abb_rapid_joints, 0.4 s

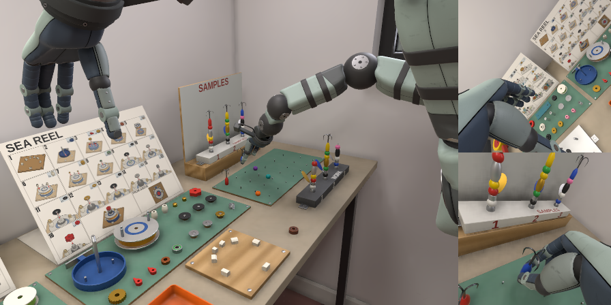R joints 106 6 38 59 51 6 39, 706 -190 854, 37 21 -90, 50 -86 0, 2, tips 13 29 105, 13 49 106, 6 37 55, -8 34 50. L joints 162 16 -65 68 -70 -44 5, 436 505 1197, -1 0 -100, -100 0 1, 81, tips 13 10 103, 18 -89 104, 3 -89 105, -11 -90 102. Torso joints 669. Base. Camera 107 697 1294, 56 -75 -36, -81 -59 -3
T_ROB_R: MoveAbsJ [105.9,5.5,37.7,59.5,50.6,6.4,38.6], vmax, fine, tool0;
T_ROB_R: g_MoveTo 1.8;
T_ROB_R: Set_thumb [12.6,28.6,104.8];
T_ROB_R: Set_index [13.2,49.0,105.7];
T_ROB_R: Set_middle [5.7,37.0,54.6];
T_ROB_R: Set_ring [-8.1,33.9,49.9];
T_ROB_L: MoveAbsJ [161.8,16.0,-65.1,68.0,-69.9,-44.0,5.4], vmax, fine, tool0;
T_ROB_L: g_MoveTo 80.6;
T_ROB_L: Set_thumb [12.6,10.3,103.3];
T_ROB_L: Set_index [17.7,-89.0,104.3];
T_ROB_L: Set_middle [3.4,-89.5,105.3];
T_ROB_L: Set_ring [-10.6,-90.1,102.1];
Set_torso [669.1];
Set_base [0.0,0.0,0.0];

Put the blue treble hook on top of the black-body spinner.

T_ROB_R: MoveAbsJ [120.5,21.6,37.0,90.2,53.1,15.9,43.4], vmax, fine, tool0;
T_ROB_R: g_MoveTo 0.0;
T_ROB_R: Set_thumb [13.6,36.9,102.7];
T_ROB_R: Set_index [15.2,41.3,103.5];
T_ROB_R: Set_middle [5.6,36.9,54.2];
T_ROB_R: Set_ring [-8.1,35.0,48.1];
T_ROB_L: MoveAbsJ [161.7,16.2,-65.1,67.9,-69.8,-44.0,5.4], vmax, fine, tool0;
Set_base [0.1,0.1,0.0];
